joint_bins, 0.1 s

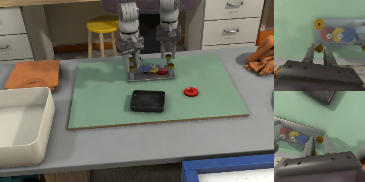R joints -18 31 33 89 -1 27 164, 437 -71 840, 0 0 -100, 56 -83 0, 32. L joints -21 20 39 106 1 14 -164, 351 76 839, 0 0 -100, -8 -100 0, 32. Torso joints 693. Base. Camera 1485 22 1493, -80 -6 -59, -4 100 -5

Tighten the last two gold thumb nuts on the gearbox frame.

128 128 128 128 127 128 84 86 128 128 127 129 128 128 174 86 128 128 128 128
